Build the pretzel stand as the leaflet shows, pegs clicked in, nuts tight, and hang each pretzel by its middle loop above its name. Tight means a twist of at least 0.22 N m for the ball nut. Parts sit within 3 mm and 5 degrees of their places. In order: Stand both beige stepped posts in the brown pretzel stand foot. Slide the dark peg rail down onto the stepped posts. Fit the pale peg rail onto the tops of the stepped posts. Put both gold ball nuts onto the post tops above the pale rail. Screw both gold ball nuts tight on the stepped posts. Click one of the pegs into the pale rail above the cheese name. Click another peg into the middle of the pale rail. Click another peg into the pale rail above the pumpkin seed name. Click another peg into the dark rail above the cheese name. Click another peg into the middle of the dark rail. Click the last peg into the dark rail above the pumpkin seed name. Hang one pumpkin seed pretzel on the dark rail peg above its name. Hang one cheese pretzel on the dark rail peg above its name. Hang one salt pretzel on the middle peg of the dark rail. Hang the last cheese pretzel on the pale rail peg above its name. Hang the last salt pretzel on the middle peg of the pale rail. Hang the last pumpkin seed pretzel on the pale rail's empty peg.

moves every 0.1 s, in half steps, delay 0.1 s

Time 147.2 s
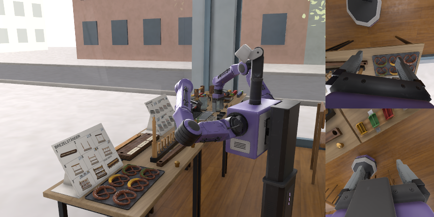C515 R601644783500600500564500577094e633555713 L528624613500600500436500423094e528602536

hold
R500496500 L500496500
R500484500e500486500 L500484500e500486500
R500468500e500468500 L500468500e500468500
R500450500e500452500 L500452500e500452500
R500438500e501444498 L501438498e499440502
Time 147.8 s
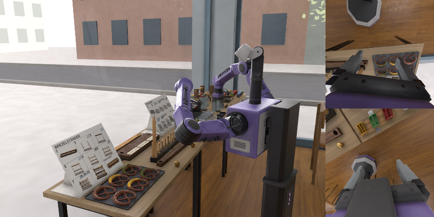C515 R601642783500600500564500577094e633553713 L528621613500600500436500423094e528600536

R500436500e501442498 L501434498e499440502
R500436500e501442498 L500434500e499438502
R500440500e501442498 L500442500e500442500
R500444500e500444500 L500446500e500444500
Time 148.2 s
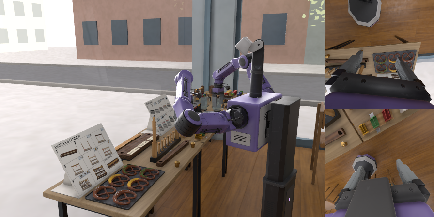C515 R601631783500600500564500577094e633543713 L528611612500600500436500423094e528591536

R502444501e500444500 L500446500e500444500
R503446499e500444500 L500444500e500444500
R501444498e500444500 L502444501e500444500
R500446500e500444500 L502444501e500444500
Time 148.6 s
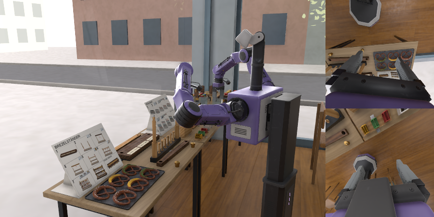C515 R601622783500600500564500577094e633534713 L528602613500600500436500423094e528581536

R500450500e499446502 L500450500e501448498
R500462500e497450505 L500460500e501456498
R500476500 Le502470496
R500490500 L500490500
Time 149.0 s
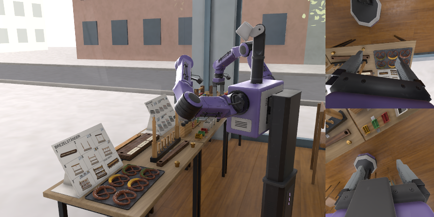C515 R601614783500600500564500577094e633525713 L528594613500600500436500423094e528573536

hold
hold
hold
hold
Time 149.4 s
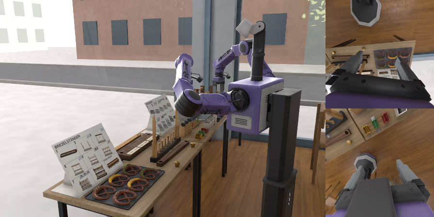C515 R601613783500600500564500577094e633523713 L528592613500600500436500423094e528571536

B503500504
B515500517
B531501536
R489502504 L492502503 B545502553
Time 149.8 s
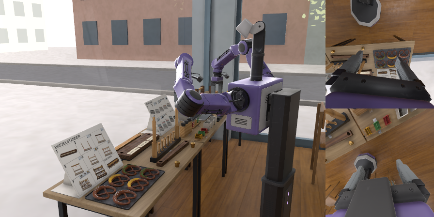C515 R595612784499600500561501579094e630523715 L527592611499600500439500421094e528571535

R479506505 B551503560
B551503559
B543502549
B529501533
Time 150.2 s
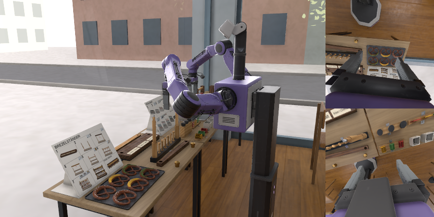C515 R548613788501600499547500588094e599523724 L510593606501600500453500412094e527571530

R515492496 B514500514
R518494500 L514494498 B512500504
B523500502
B540500506
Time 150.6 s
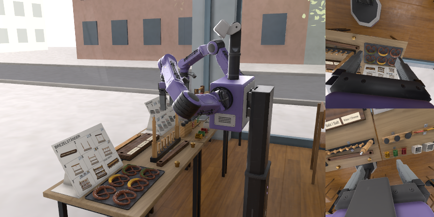C515 R538612787500600500543500590094e585523727 L507592604500600500457500410094e526571529

L480506508 B552501509
R479510505 B557501511
B555501510
B547501507
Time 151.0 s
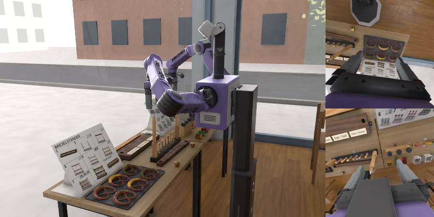C515 R512613795500600499541500591094e566523735 L486593611501600500459500409094e511571536

B534500505
B518500502
hold
hold
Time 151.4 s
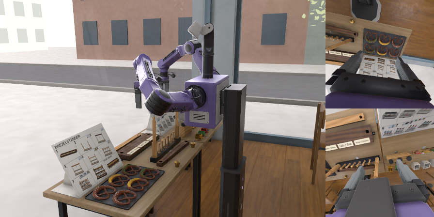C515 R500613799500600499540500592094e550523741 L476593615500600500460500408094e499571541

R510498494500504500460 L507508521516494490460 B500500500
R511504492500508500460 L501518552535488480460
R512510490500514500470 L493530581553482466461
R513514487500518500500 L489532597564478461500
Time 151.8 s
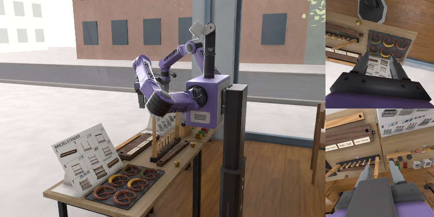C515 R502613798500600500542500591049e550523740 L477594619507599510464512407054e498572541

R523514480500522500500 L493532604573476458500
R528512476498526499500 L494528605575474457500
R531512473498528499500 L491526607577472458500
R529514474498528499500 L487524610575470457500
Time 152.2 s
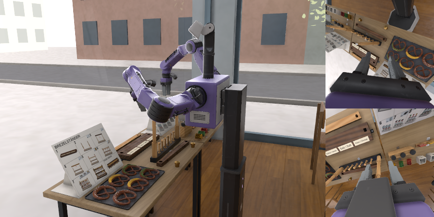C515 R505615795500600499553501585050e551521737 L476599636526584548484553417050e500578539

R529516474500528500500 L480524615574468459500
R528516476500528500500 L478522619574466459500
R530516475500528500500 L476522624572462460500
R530516475497528501500 L476520629567458460500
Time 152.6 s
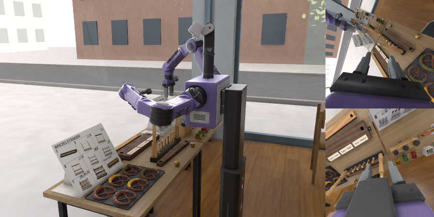C515 R510618791500600499566501575050e552520733 L474603655531549581512583445050e501583538

R530518477497526501500 L474522632551452461500
R526518479496526500500 L476524633536448464500
R524520483498524499500 L486526634511444465500
R525518481498524499500 L503526636486440466500
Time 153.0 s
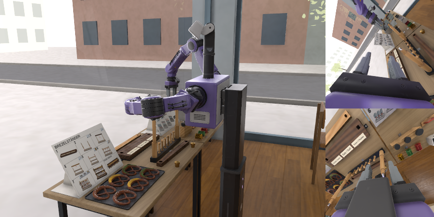C515 R514620787499600498577502564050e553518730 L470605677515517597541589478050e491577545

R527514478498524499500 L521524627461442467500e407470605
R529508474500526500500 L535520605444448469500e417422629
R529504474500524500500 L542518577431456472500e443368644
R527502473503524499500 L541522547424462473500e477336648
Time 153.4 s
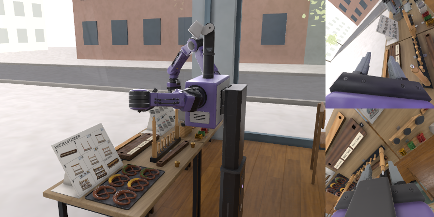C515 R518623783499600498585502552050e553518727 L472609697490536593563574478050e476572561

R524502474503520499500 L538526519419466475500e509336639
R522504475503518499500 L534532495417470474500e527364625
R515508479502514501500 L535534475417474474500e529402611
R513512482503512499500 L535536462418478472500
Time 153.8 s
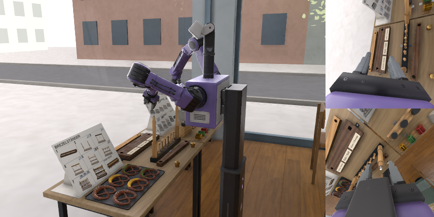C515 R522623779499600499591501542050e554516722 L478614700483574564578550463050e474547584

R509516487501508498500 L536542451419480470500
R506518492501506498500 L533548443420480469500
R503518495500504500500 L530552446428482470500
R502516496 L523554454442484478500
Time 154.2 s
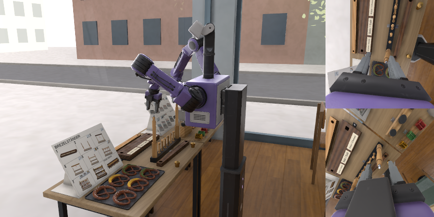C515 R524626777500600500593500538050e554517720 L483621692492597523588518457050e477539600

R501512498 L514546467461490485500
hold
hold
hold
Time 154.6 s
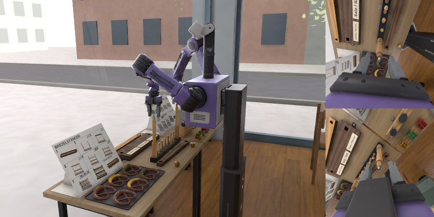C515 R524628777500600500593500537050e553517721 L485627687500600501592501460050e477540610

hold
hold
hold
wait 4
R500522500 L498522499498500499500
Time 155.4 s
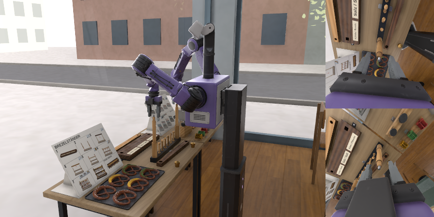C515 R524628777500600500593500537050e553517721 L485628687500600501592501460050e477540610

R498542499 L497542501
R498562499 L496562500
R498566499 L495566502
R498560499 L497562501
